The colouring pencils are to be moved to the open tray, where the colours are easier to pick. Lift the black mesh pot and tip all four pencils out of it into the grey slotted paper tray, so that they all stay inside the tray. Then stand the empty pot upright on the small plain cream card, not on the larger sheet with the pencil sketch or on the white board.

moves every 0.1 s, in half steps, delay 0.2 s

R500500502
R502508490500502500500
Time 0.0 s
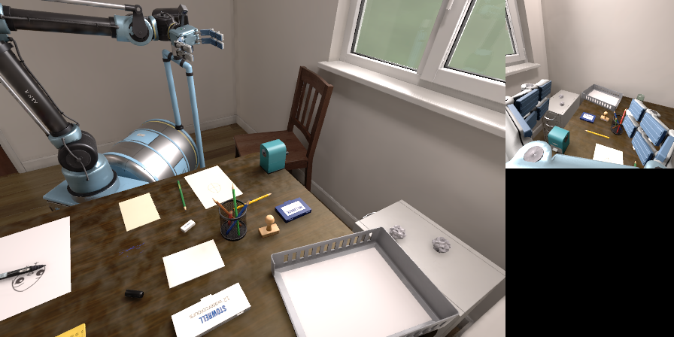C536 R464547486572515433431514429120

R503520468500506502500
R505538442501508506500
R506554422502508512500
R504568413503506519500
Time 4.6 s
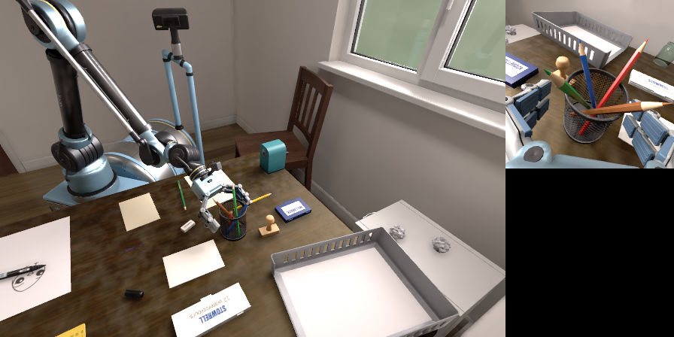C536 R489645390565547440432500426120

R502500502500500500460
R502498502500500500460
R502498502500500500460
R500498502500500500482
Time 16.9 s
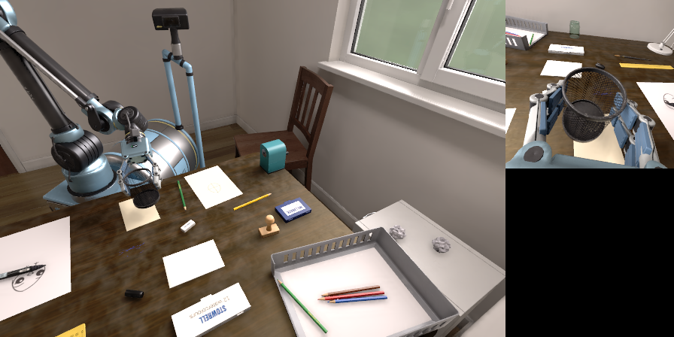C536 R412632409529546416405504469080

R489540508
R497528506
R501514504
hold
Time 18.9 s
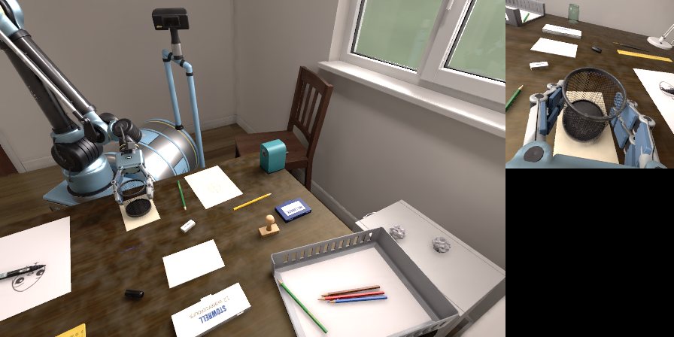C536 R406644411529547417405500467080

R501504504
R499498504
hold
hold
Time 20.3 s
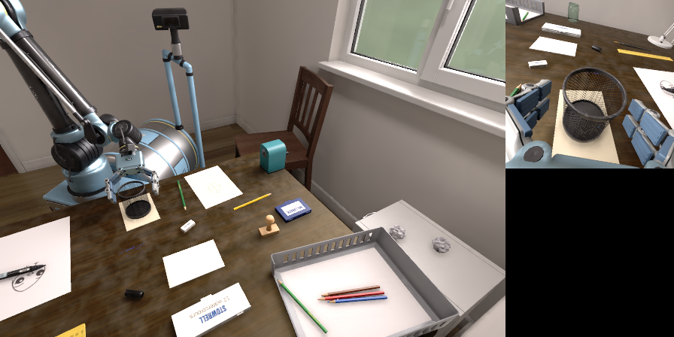C536 R406645411529547417405500467120

R498492514
R494484525
R487470543
R485458556
R482446562
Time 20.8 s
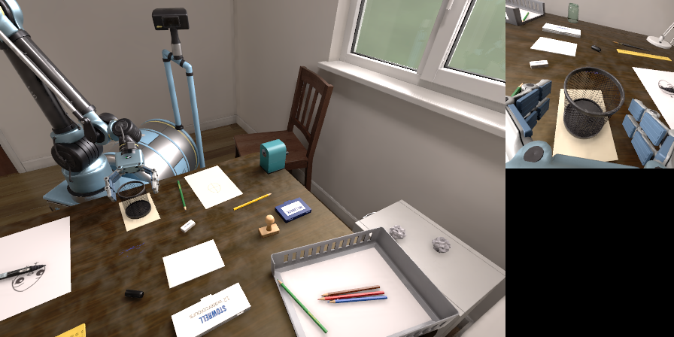C536 R405643414529547417405500468120

R484436560
R487430555
R488424549
R492422539498500500500
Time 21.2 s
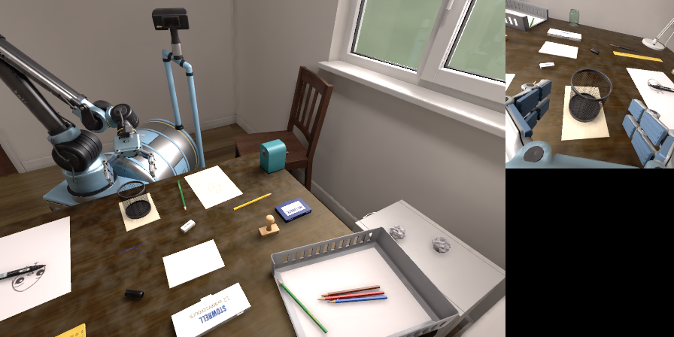C536 R401630427528548417405500468120

R493426531
R497440522
R498456514
R501476506
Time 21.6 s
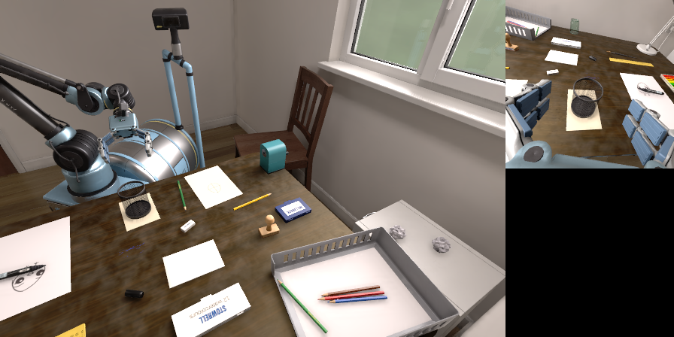C536 R398615433528548417405500468120

R503490505
hold
hold
hold
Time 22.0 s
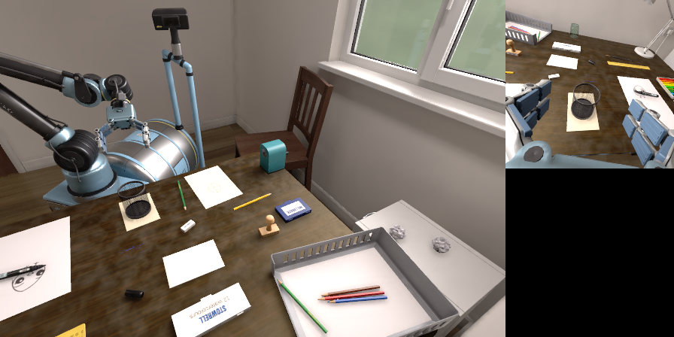C536 R398612434528547417405500468120

hold
hold
hold
hold
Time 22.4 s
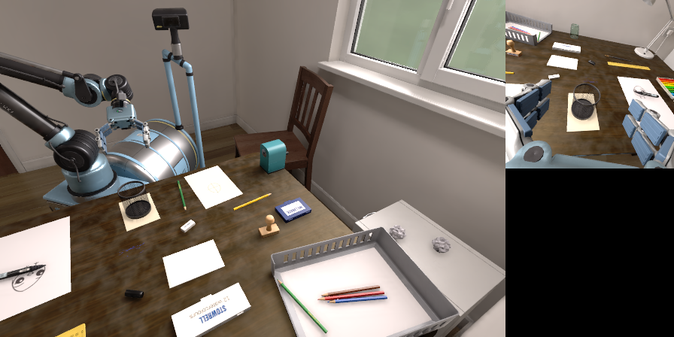C536 R398612434528547416405500468120

hold
hold
hold
hold
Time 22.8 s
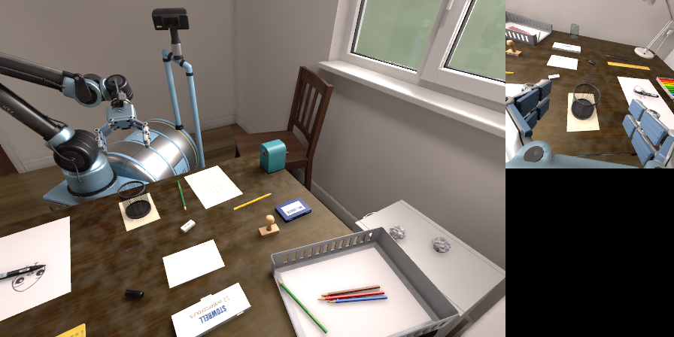C536 R398612434528547416405500468120

done
